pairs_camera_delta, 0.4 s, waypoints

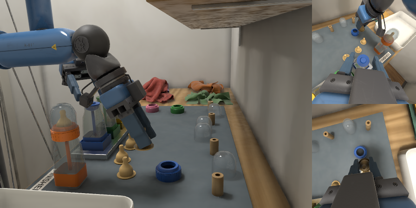R -22 71 555, 49 86 11, -22 24 -95, 31. L -176 -30 700, 46 74 -49, -83 17 -53, 56. Base. Camera 306, -5 -97 -24

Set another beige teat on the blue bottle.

R: position x=-47 y=-52 z=+77 rotation rx=-0.1 ry=-10.4 rz=-2.7 grip=-3 | L: position x=+0 y=-34 z=+65 rotation rx=+3.3 ry=-9.1 rz=+0.5 grip=+16 | base forward=+1 left=+0 turn_left=+0.0
